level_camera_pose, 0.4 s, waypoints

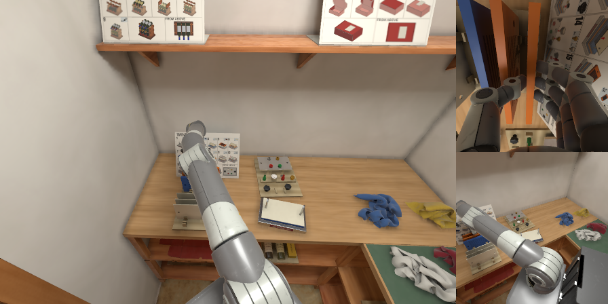R -162 850 828, 1 100 2, 3 -2 100, 8, tips 0 -19 176, 30 13 178, 0 12 178, -30 12 178. Base. Head -35 41. Camera 1852, 0 66 75, 100 0 0
R459712457501600502503498600008t500500500i500500500m500500500r500500500 B500500500 E500500

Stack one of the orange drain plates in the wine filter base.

R459711457500600502503498600000t500520492i500490496m500489496r500489496
